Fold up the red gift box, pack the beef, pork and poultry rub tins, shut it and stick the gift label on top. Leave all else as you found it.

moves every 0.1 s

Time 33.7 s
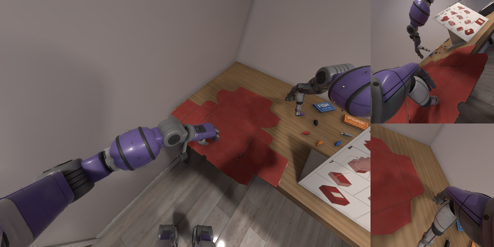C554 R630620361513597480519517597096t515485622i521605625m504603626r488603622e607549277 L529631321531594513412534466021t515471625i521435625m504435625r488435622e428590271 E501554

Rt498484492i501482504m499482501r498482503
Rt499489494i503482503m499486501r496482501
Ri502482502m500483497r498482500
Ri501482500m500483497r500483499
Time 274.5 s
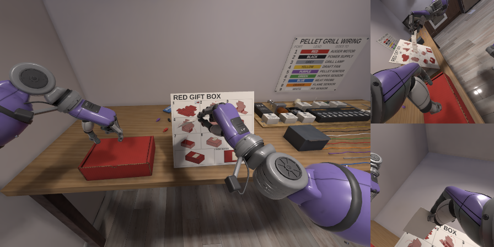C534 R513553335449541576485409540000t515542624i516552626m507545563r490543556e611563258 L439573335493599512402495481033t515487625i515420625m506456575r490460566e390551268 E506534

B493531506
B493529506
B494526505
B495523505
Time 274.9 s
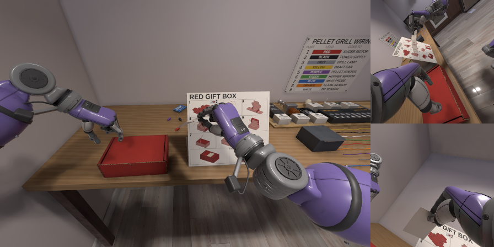C534 R513553335449541576485409539000t515542624i516552626m507545563r490543556e611563258 L439573335493599512402495481033t515487625i515420625m506456575r490460566e390552268 E506534

B496519504
B496516503
B497513503
B498510502
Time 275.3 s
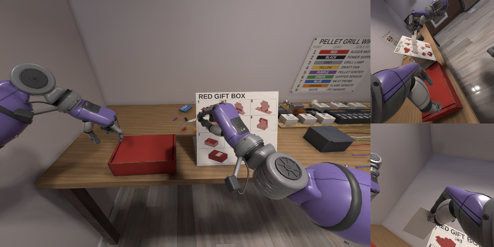C534 R513553335449541576485409539000t515542624i516552626m507545563r490543556e610563258 L439573335493599512402495481033t515487625i515420625m506456575r490460566e389552268 E506534

B499507501
hold
hold
hold
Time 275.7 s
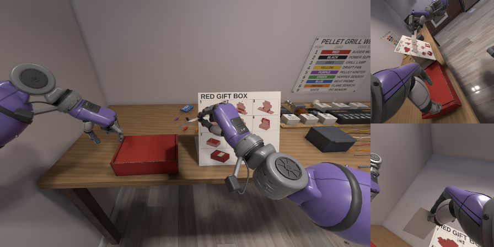C534 R513553335449541576485409540000t515542624i516552626m507545563r490543556e609563258 L439573335493599512402495481033t515487625i515420625m506456575r490460566e388552267 E506534

R480502507501506501500 L500501508498500499500t500496500i500504501
R459505514503512501500 L499503517497500498500t500490500i500510501
R448510516503515501500e439530541 L499505523496500498500t500488500i500512500
R448513514502516501500e432529535 L499505522496499499500t500492500i500505500
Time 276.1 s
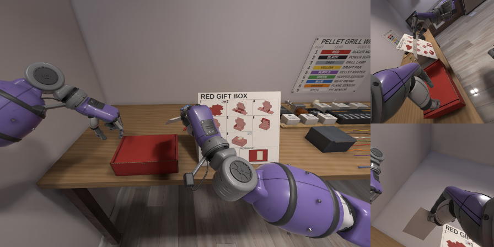C534 R498556341462538584493408538000t515542624i516552626m507545563r490543556e594572269 L439575342495600507402497481019t515477625i515430626m506456574r490460566e393553273 E506534

R451515510501516501500e429527526 L500504520496499499500t501490498i502512498m500500499r500500499
R450518507500517500500e425526518 L500504520496499498500t500499500i500503500m499500500
R449520506500518500500e421521510 L500503522496500498500t500497499i500504499
R451523506500517500500e424516503 L499503521496500499500t501484495i502515495m500500498r500500498
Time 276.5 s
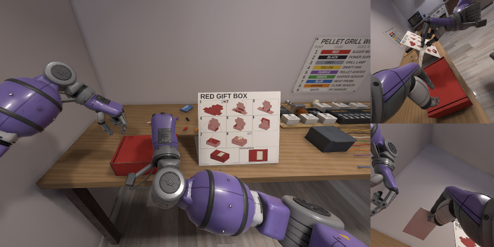C534 R477563345484537591503408538000t515542624i516552626m507545563r490543556e562582278 L439576351498600500402498481011t515472624i516436625m506456574r490460566e400553281 E506534

R461527503500514500500e439511496 L500502512t499500500i500499500m501500500r500500501
R473532501500510500500e458504496 Lt500496499i500504499m500500499r500501500
R486533499500505500500e480500499 Lt499509503i498491503m500500501r500500501
R496532498e494503498
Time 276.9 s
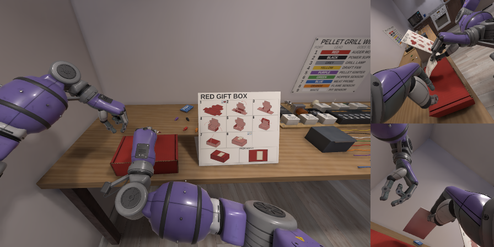C534 R468577345496537593508408537000t515542624i516552626m507545563r490543556e543585277 L439577352497600499402497481007t515469624i516438625m506456574r490460566e403552284 E506534

R501527496e500507495
R501522494e500508493 L503500501
R500520493e500507493 L515503506
R501519493e500507493 L528507512
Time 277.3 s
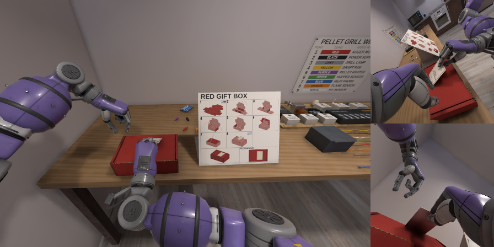C534 R468586343495537593508408538000t515542624i516552626m507545563r490543556e543588274 L443578354498600499402498481012t515472625i515435625m506456574r490460566e404552285 E506534

R501517494e500506494 L536509515
R501515495e499505495 L536510514
R500509497 L532511512
L528513511
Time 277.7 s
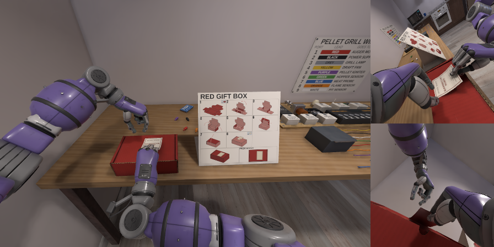C534 R468591341495537593508408538000t515542624i516552626m507545563r490543556e543590272 L457582360497600499402497481012t515472625i515435626m506456574r490460566e413554291 E506534

L524514510
L520514509
L511509505
hold
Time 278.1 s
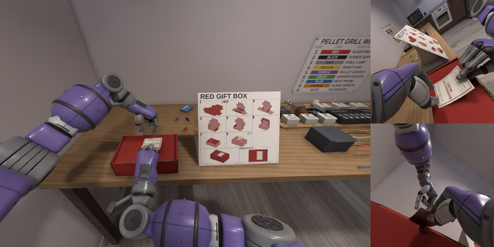C534 R468591341495538593508408538000t515542624i516552626m507545563r490543556e543590272 L464587363497600499402497481012t515472625i515435626m506456574r490460566e419555294 E506534

hold
L500500500
Rt502508498i502491497 L502501500
R500499500t501503499i501497499 L507506499
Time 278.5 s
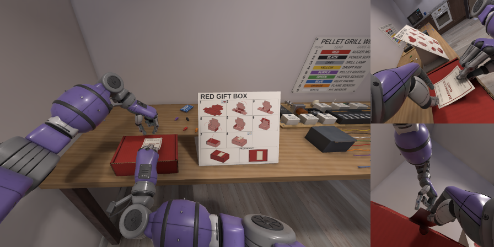C534 R468591341495538593508408538000t515542624i517553626m507545563r490543556e543590272 L465587363497600500402497481012t515472625i515435626m506456574r490460566e419556294 E506534

R500498500t500499500i500501500 L512511498
R500497500i499501500 L509513498
Rt500498500i499502500 L503513499
R500499500t500497500i500502500 L500512500
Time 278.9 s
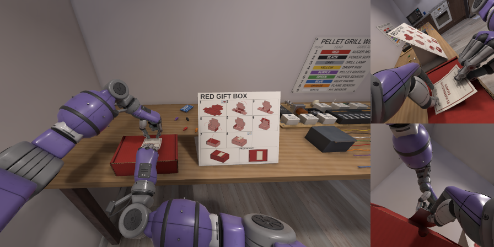C534 R468590341495538593508408538000t515540624i516554626m507545563r490543556e543590272 L468593362497600499402497481012t515472625i515435626m506456574r490460566e420558294 E506534

Rt500493500i499506500m500500502r500499502 L500511501
Rt500490500i499507500m500500504r500499505 L500509500
Rt500490500i499506500m500499504r500499505 L499508500
Rt500493500m500499507r500499506 L499508500
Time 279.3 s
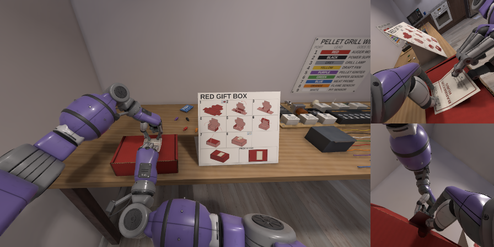C534 R468590341495537593508408538008t515530624i515561626m507544567r490542561e543590273 L468595362498600500402498481011t515472625i515436625m506456574r490460566e421560294 E506534

Rt500496500m500500504r500499505 L499509500i500498500
Rm500501504r500499504 L498509502
Rt500500499m500500502 L498508505i499496501
Rt501502500r500500501 L498508507i499496501
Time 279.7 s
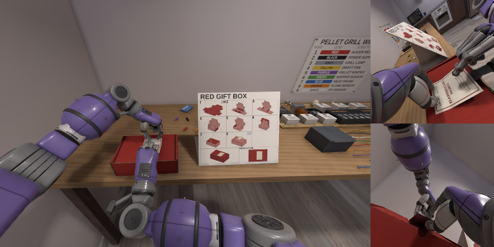C534 R468590341495537593508408538011t515527624i515562626m507544572r490540565e543590273 L468595364498600500402498481011t517473625i516437624m506456574r490460566e422560294 E506534

Rm499500502 L498508507t499499500
Rt501504500m499500502 L498508501t498499500i499494502
L498508494t497499500i498494502
Rt500504500 L499508488i498493502
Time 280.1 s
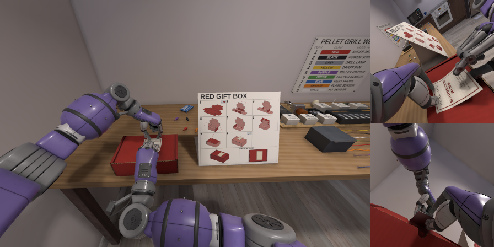C534 R468590341495537593508408538008t515530624i515562626m506544574r490540566e543590272 L468595363498600500402499480011t515472625i515435625m506456574r490460566e422559294 E506534

R500500500 L500508484t499500500
R501500499t500502500 L500508483499500501500
R501500498 L501508484
R500500495 L500508486t501501500
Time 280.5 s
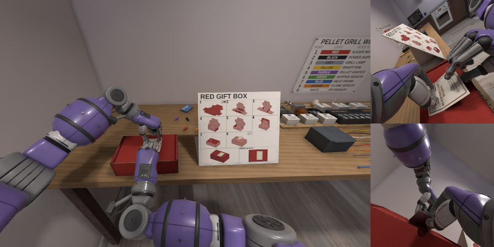C534 R469590340495538593508408538006t515532624i515562626m506544574r490540566e544590272 L468595357499600501402499480012t514472625i515432626m506456574r490460566e417562290 E506534

R500499492 L500508488
R500498490 L500507489i500498500
R500497489 L500507490i500499500
R500496487t501500499 L500507489i500499500e492501495
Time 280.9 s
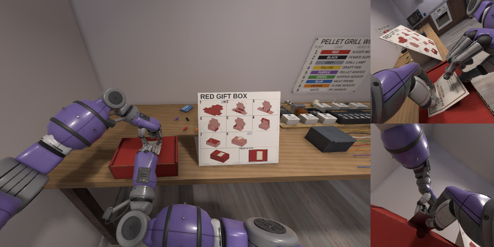C534 R469589336495538593508408538007t515531625i515562626m506544574r490540566e544591271 L468595353499600501402499480012t515472625i515433625m506456574r490460566e414564288 E506534

R501495485 L499507488i500499500
R502492483t501501499e504502499 L499507486
R506491484e507500499 L500507483
R518489489t499499501e518500500 L500507482
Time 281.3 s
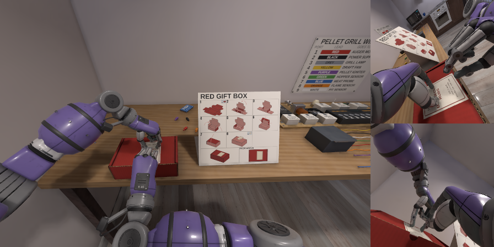C534 R471586329495538593508408538006t516532624i515562626m506544574r490540566e546592270 L469595348499600501402499480013t515472624i515433625m506456574r490460566e410564285 E506534

R531487494e530499501 L501507482i500500501
R537487497e536496501 L501507483
R539486499e538494500 L500507483i500500501
R538487499e537493498 L500507485
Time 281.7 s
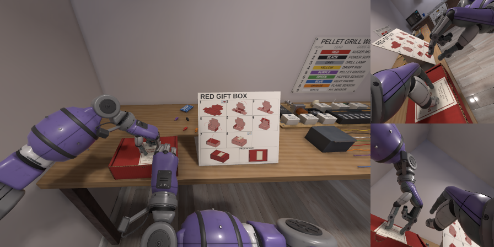C534 R486580327495538592508408538007t515531625i515562626m506544574r490540566e561590270 L469595342499600501402499480012t515472624i515433626m506456574r490460566e406565281 E506534

R535488499e534493497 L500507488
R523492500 L500507492i501500500
hold
Li501500500
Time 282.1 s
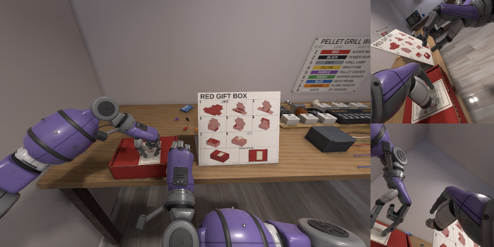C534 R494577327495538593508408538007t515531625i515562626m506544574r490540566e571588269 L469595339499600501402499480012t515472624i515434626m506456574r490460566e404565280 E506534

hold
hold
Li500501500
hold
R500501501
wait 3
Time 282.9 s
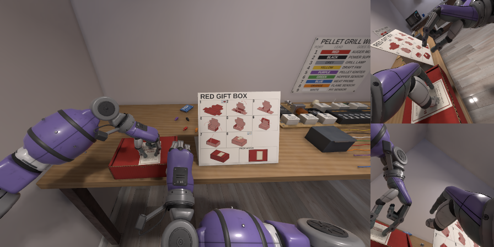C534 R494577327495537593508408538007t515531625i515562626m506544574r490540566e570588269 L469595339499600501402499480012t515472625i515434625m506456574r490460566e404565280 E506534

L498505500499500498500
L497504502499500496500i501501500
L497504504
L499504507t499501500
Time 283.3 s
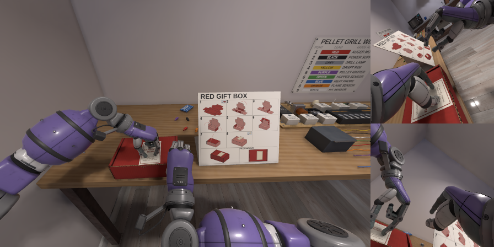C534 R494577327495537593508408538007t515531625i515562626m506544574r490540566e571589270 L469595340503600500402503480010t518471624i516435625m506456574r490460566e404566279 E506534

L500504509500501500500i499500500
L499504509t496502500
Lt495502500
Lt494502501
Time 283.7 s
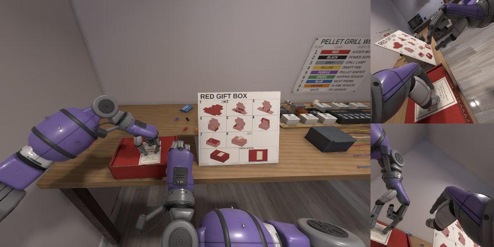C534 R494577327495537593508408538007t515531625i515562626m506544574r490540566e570588270 L469595343503600500402503481010t517471624i515434625m506456574r490460566e406566281 E506534

hold
Lt494503501
Lt494503500
L500504496t493503500
L500504489500500501500t493504500
L500504485
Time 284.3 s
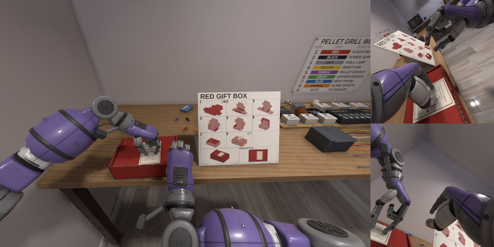C534 R494577327495537593508408538007t515531625i515562626m506544574r490540566e570588269 L469595341502600500402502481010t510470624i515434625m506456574r490460566e405566280 E506534

L500503484
L501503484t503504501
L501503486t504503501
Lt506502501
